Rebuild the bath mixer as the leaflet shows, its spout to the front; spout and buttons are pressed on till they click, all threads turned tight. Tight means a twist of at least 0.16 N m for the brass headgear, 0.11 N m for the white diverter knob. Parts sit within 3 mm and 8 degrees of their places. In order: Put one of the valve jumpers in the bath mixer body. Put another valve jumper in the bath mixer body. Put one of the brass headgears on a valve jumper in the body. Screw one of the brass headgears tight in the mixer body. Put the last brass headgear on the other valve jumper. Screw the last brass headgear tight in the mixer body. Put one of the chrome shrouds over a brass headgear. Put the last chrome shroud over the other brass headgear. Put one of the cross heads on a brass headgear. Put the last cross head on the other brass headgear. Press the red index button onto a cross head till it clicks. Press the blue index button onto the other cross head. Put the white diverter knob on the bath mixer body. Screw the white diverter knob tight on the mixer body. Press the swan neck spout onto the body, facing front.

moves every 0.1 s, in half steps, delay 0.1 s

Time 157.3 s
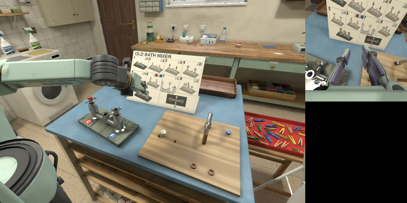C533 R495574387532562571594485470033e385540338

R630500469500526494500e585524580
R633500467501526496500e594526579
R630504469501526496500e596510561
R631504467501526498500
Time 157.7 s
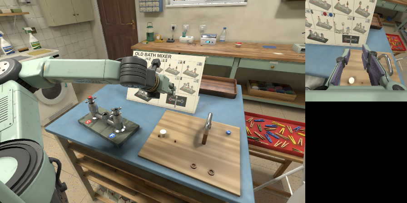C533 R520574381545561565588483455033e400542351

R630506469497526501500
R628512470495526509500
R624518469493526516500
R614524472487526527500e628504521
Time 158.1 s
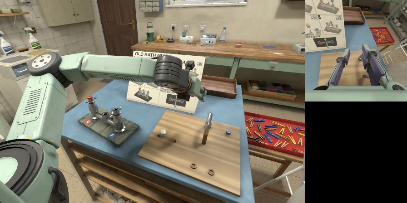C533 R548577374554565554578485440033e424541361

R605532473481526538500e640522516
R585542477475524544500e633520504
R570546479472522548500e630516490
R558546483472522548500
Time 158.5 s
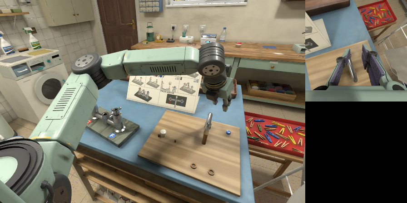C533 R569584369540585533569496428033e453544364

R552550483469522549500
R542558486470520547500
R535566488472518541500e617528452
R521570492483512526500
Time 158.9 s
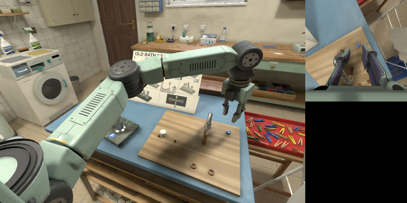C533 R581598365506600504556500417033e488550355

R511570497492506512500
R504556501496502505500
R501536503
R500514500
